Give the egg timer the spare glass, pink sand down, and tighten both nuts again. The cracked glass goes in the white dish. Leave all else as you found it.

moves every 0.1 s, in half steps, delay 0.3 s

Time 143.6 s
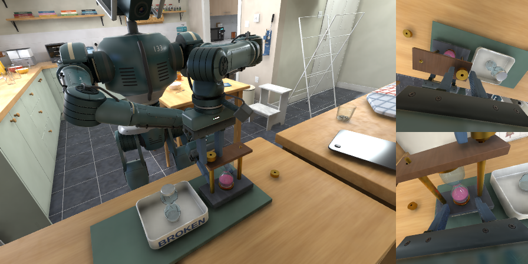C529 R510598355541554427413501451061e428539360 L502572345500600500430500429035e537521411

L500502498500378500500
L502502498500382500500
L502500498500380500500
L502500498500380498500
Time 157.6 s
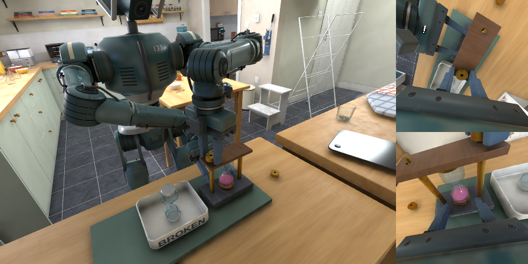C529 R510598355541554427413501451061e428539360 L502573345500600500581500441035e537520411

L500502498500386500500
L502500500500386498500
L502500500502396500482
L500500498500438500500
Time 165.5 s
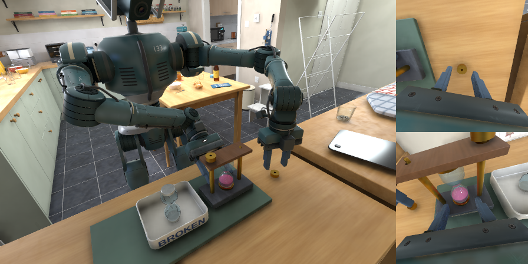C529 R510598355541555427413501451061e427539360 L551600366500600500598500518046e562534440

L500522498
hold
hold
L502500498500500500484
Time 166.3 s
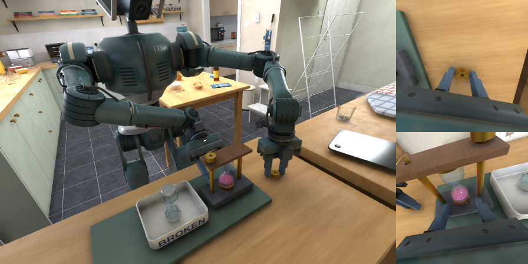C529 R510598355541555427413501451061e427539360 L552608365500600500598500518033e561538438

L500502498500500500495
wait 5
L500504498
hold
hold
L500488498498496500500
L500468496492490499500
L501440492480468496500
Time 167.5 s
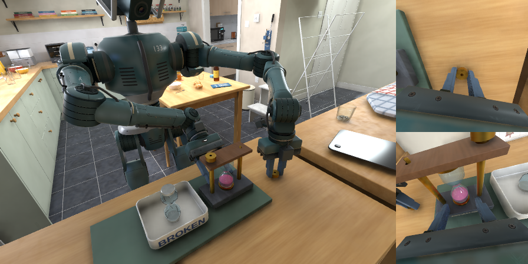C529 R510598355541555427413501451061e427539360 L552608365500600500598500518026e561538438

L499416490470444495500
L495392487466424499500
L491380487467412507500
L485378486472408515500
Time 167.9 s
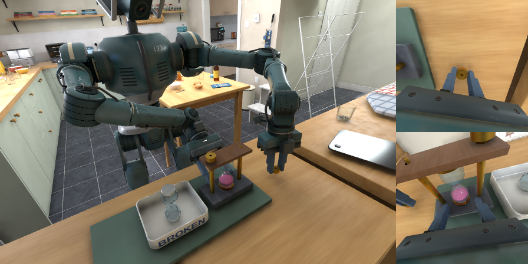C529 R510598355541555427413501451061e427539360 L551598364503599490594500534026e564533444

L473380485480408520500e496452496
L448396481491408525500
L418420474501408528500
L396466470511406529500
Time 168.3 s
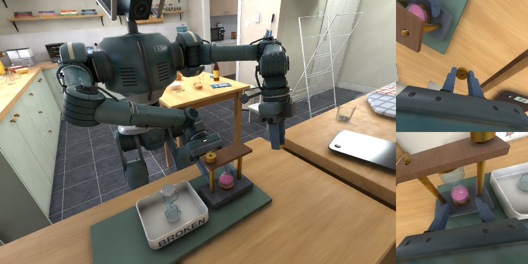C529 R510598355541555427413501451061e427539360 L549573362510595472555518582026e565525448

L391506469519408528500
L408536477526420523500
L437550486526438519500
L468546495519460512500
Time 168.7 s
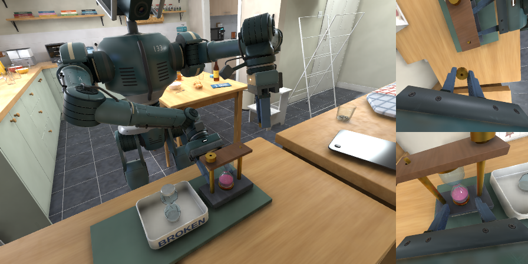C529 R510598355541555427413501451061e427539360 L534559358508597478496522597026e560519437

L490532499512480505500
L500516500
hold
L502502498
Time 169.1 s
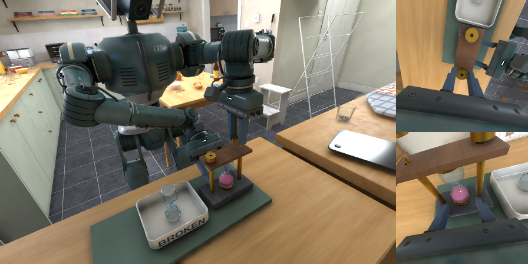C529 R510598355541555427413501451061e428539360 L519568354500600499449501586026e550523422

hold
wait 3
L508502503
L515502508
L517502510
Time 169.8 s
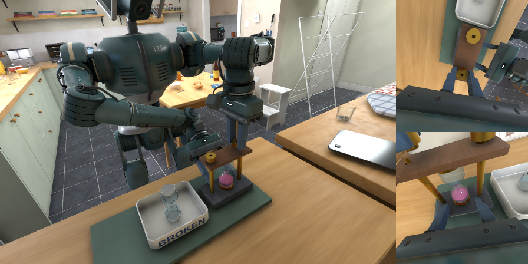C529 R510598355541555427413501451061e427539360 L519570354500600500448500585026e550523422

L513504507
L508506503
L502506498
L500506498
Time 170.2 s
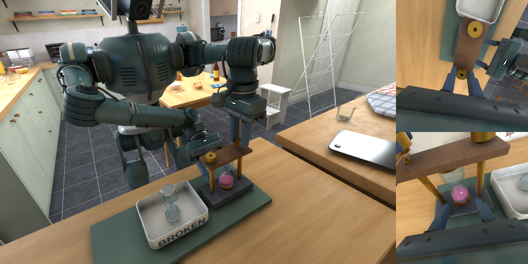C529 R510598355541555427413501451061e427539360 L522570356500600500448500585026e552523425

L500508498
L500510498
L500508498
L500506498
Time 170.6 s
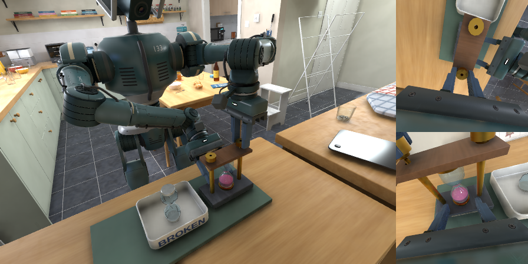C529 R510598355541555427413501451061e427539360 L522571356500600500448500585026e552524425

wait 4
L500504498500546502500
L500504498500592502500
L500502498500612500500
L500502500500616500500
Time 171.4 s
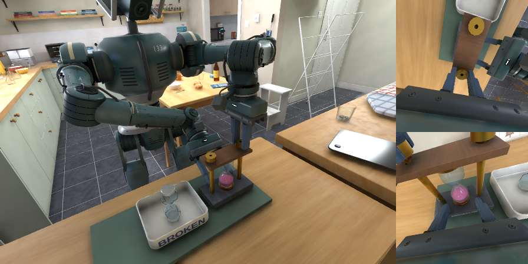C529 R510598355541555427413501451061e427539360 L522571356500600500451500587026e552524425

L500502500500614500500
L502502500500614500500
L502502500500614502500
L502502500500616502500
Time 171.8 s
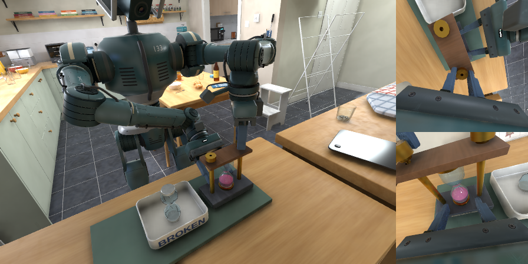C529 R510598355541555427413501451061e427539360 L522571356500600500530500595026e552525425

L502502500500614500500
L502502500500614500500
L502502500500612500500
L502502500500614500500e500492500
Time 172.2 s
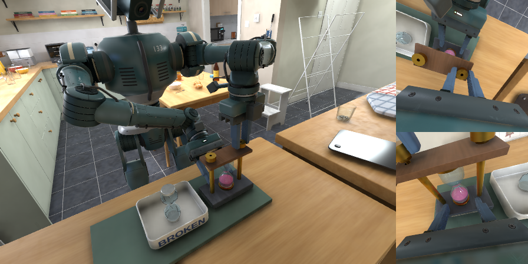C529 R510598355541555427413501451061e427539360 L522571357500600500591500541026e552525425

L502502500500614500500
L502502500500612500500
L502502498500614500500
L502502498500616500500
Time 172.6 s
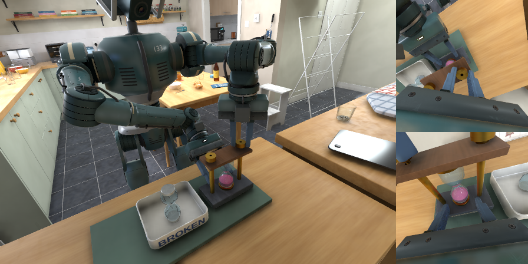C529 R510598355541555427413501451061e427539360 L522571357500600500592500460026e552525425

L502502498500614500500
L502502498500614500500
L502502498500614500500
L502502498500612500500
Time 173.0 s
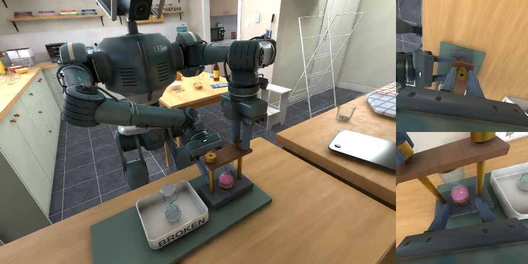C529 R510598355541555427413501451061e427539360 L522572356500600500532500405026e552525425

L502500498500614500500
L502500498500614500500
L502498498500616500500
L502498498500616500500
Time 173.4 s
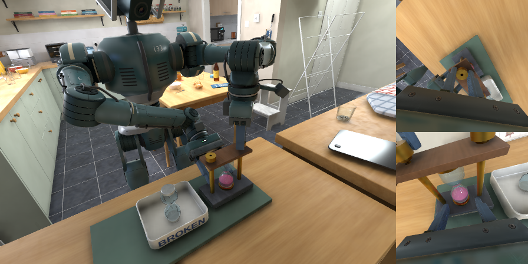C529 R510598355541555427413501451061e427539360 L522572356500600500460500408026e552526425

L502498498500614500500
L502498498500604500500
L502498498500568500500
L502498498500526500500
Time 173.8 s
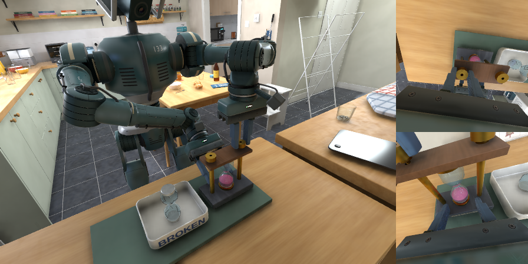C529 R510598355541555427413501451061e427539360 L522572356500600500405500469026e552526425

hold
hold
L502500498500500500500
hold
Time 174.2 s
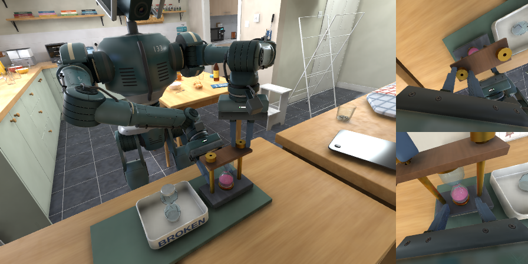C529 R510598355541555427413501451061e427539360 L522572356500600500402500519026e552526425

hold
hold
L502502498500500500500
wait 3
L502502498500500500510
L502502498500500500509
hold
hold
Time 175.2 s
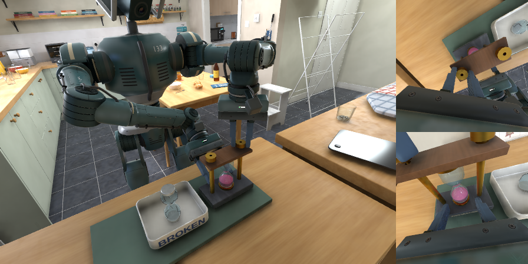C529 R510598355541555427413501451061e427539360 L522572356500600500402500521026e552526425

hold
L500502500500466500500
L500502500500418500500
L500502500502390502500
L500500498502382502500
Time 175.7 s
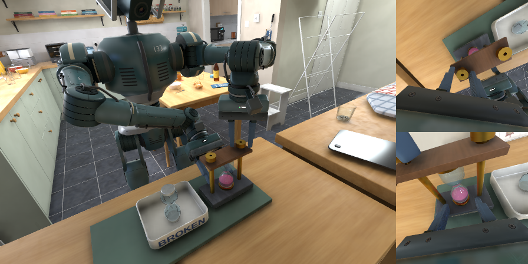C529 R510598355541555427413501451061e427539360 L522572356500600500402500518035e552527425

L502500498500380500500
L502502498500378498500
L502502498500380500500
L500502498500380500500
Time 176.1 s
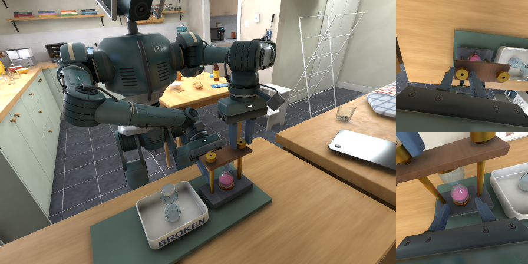C529 R510598355541555427413501451061e427539360 L522572357499600500412499452035e552527425

L500502498500380500500
L500502500502380500500
L500500500502380500500
L500500498500382500500
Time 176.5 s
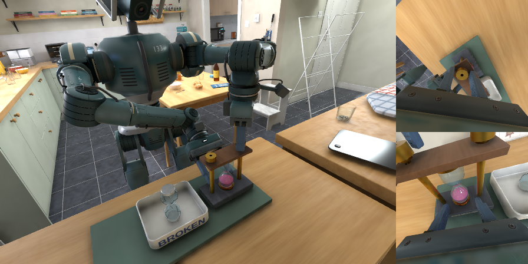C529 R510598355541555427413501451061e427539360 L522572356500600499483499401035e552527425

L500502498500378500500e500492500
L502502498500380500500
L502500498500380500500
L502502498500378500500
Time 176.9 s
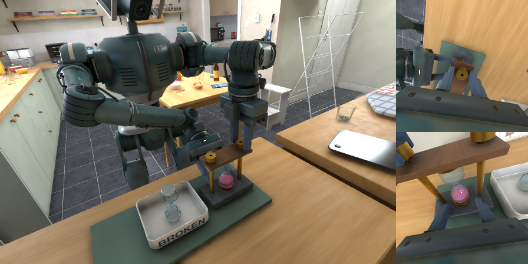C529 R510598355541555427413501451061e427539360 L522572357500600500573500432035e552526425

L502502498502380500500
L502502498502378500500
L500502498500380500500
L500502498500380500500
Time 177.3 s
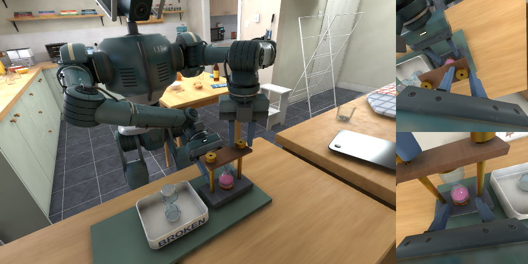C529 R510598355541555427413501451061e427539360 L522572357500600499599500513035e552526425

L500502500502380500500
L500502500502380500500
L500502498502378500500
L502500498500378500500
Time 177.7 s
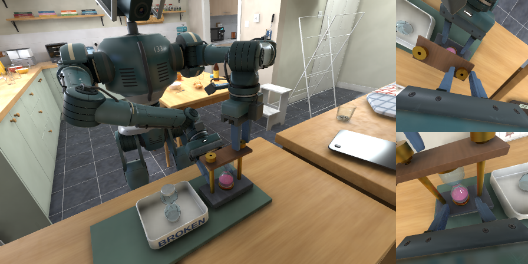C529 R510598355541555427413501451061e427539360 L522572356500600499553501585035e552526425

L502500498500378498500
L502500498502382500487
L500502498502412500500
L500502498500456500500
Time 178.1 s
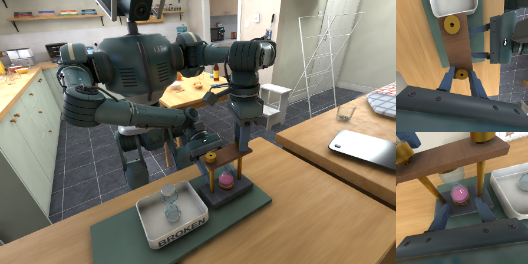C529 R510598355541555427413501451061e427539360 L522572357500600499466501594035e552526425

hold
hold
L500502498500532500495
L500502498500580500500
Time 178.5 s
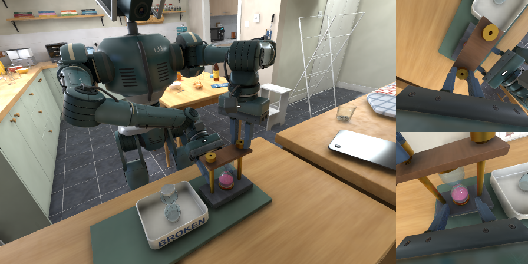C529 R510598355541555427413501451061e427539360 L522572357500600500424500565026e552526425

L500502498500610500500e500496500
L500502498500620500500
L500502498500620500500
L500502498500622500500
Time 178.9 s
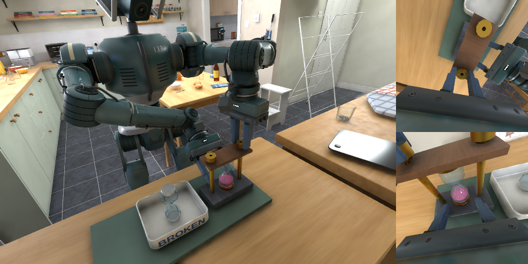C529 R510598355541555427413501451061e427539360 L522572357500600500454500589026e552526425

L500504500500620502500
L500504500500618502500
L500504500500620500500
L500504500500622500500
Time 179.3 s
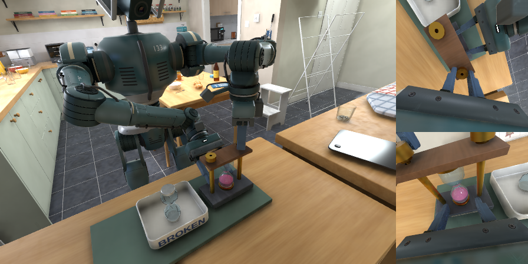C529 R510598355541555427413501451061e427539360 L522572356500600500540500592026e552526425

L500504500500620502500
L502504500500618502500
L502504500500620500500
L502504500500622500500
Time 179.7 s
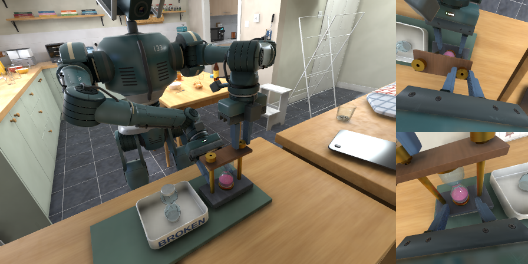C529 R510598355541555427413501451061e427539360 L522572356500600499593500538026e552526425

L502504500502622500500
L502504500500618500500
L502504500500620500500
L504504500500620500500
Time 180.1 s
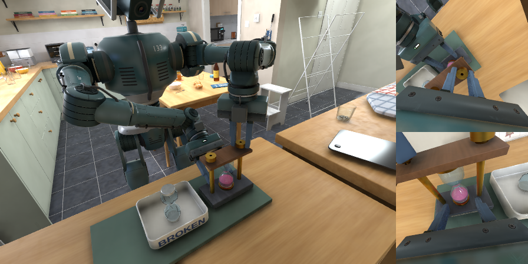C529 R509598355541555427413501451061e427539360 L522572356500600499588500452026e552527425

L504504500500618500500
L504504500500618500500
L504504498500620500500
L504504498500620500500
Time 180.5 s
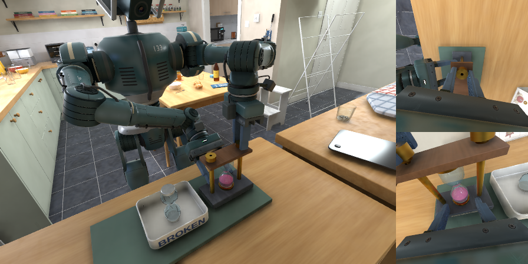C529 R509598355541555427413501451061e427539360 L522572356500600499508499400026e552527425

L502504498500620500500
L502504498500620500500
L502504498500618500500
L502504498500618500500
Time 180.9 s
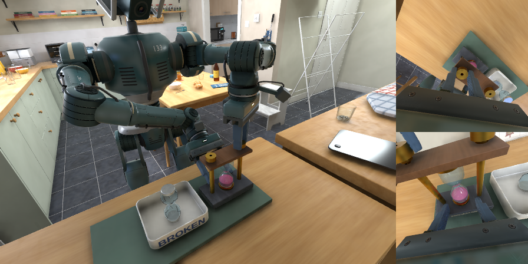C529 R509598355541555427413501451061e428539360 L522572357500600500436500423026e552527425

L502504498500590500500
L502504498500544500500
hold
hold
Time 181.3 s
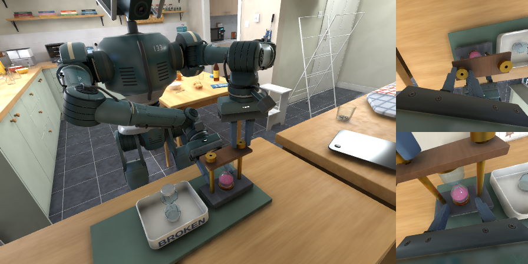C529 R510598355541555427413501451061e428539360 L522572357500600500400500509026e552527425

L502504498500500500510
L502504498500500500509
hold
hold
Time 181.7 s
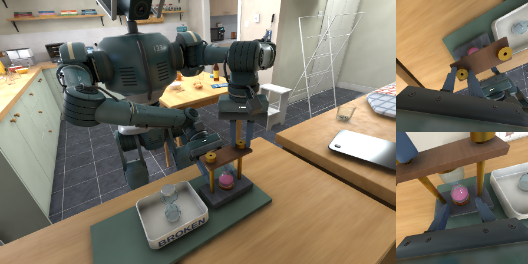C529 R510598355541555427413501451061e427539360 L522572357500600500402500520026e552527425

L500500498500498502500
L500500498500468500500
L500500498500422500500
L500502498500390500500e500492500
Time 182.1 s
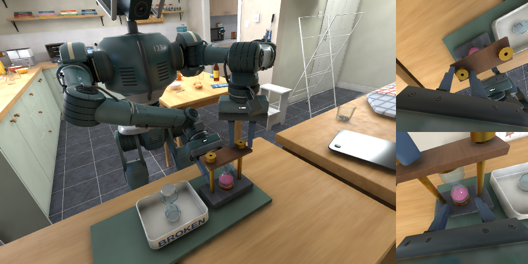C529 R510598355541555427413501451061e428539360 L522572357500600500402500520035e552528425

L502502498500380500500
L502500498500380500500
L500500498502380500500
L500502498502378500500
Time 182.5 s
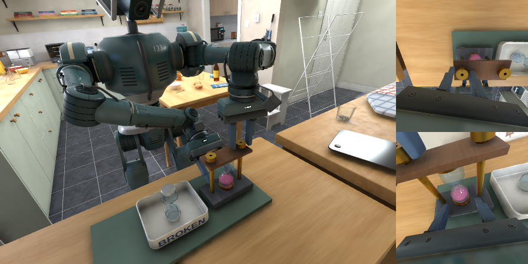C529 R510598355541555427413501451061e427539360 L522572357500600500413500451035e552527425

L500502498500380500500
L502502498500378500500
L502502498500380500500
L500502498500382500500
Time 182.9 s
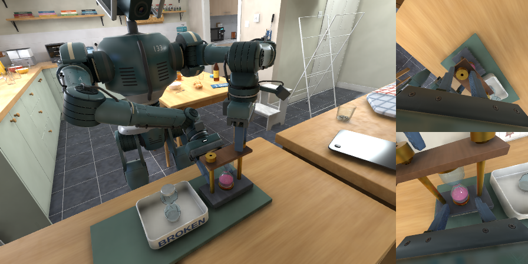C529 R510598355541555427413501451061e427539360 L522572356500600500482500402035e552527425

L500500500500380500500
L502500500500380500500
L502502498502378500500
L500502498502380500500
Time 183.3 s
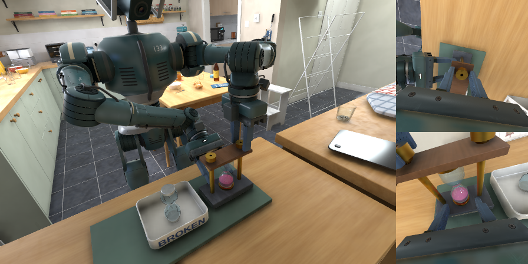C529 R510598355541555427413501451061e427539360 L522572357500600500565500424035e552527425

L500502498500380500500e500492500
L500502498500380500500
L502500498500380500500
L502502498502380500500
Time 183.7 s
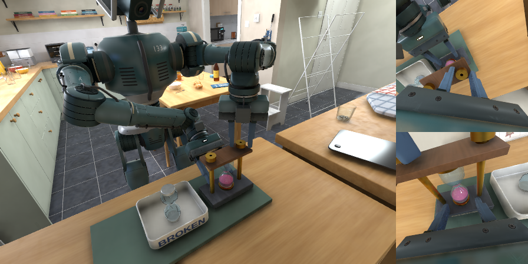C529 R510598355541555427413501451061e427539360 L522572357500600500600500503035e552526425

L502502498502380500500
L500502498502380500500
L500502500500380498500
L500502500500378498500
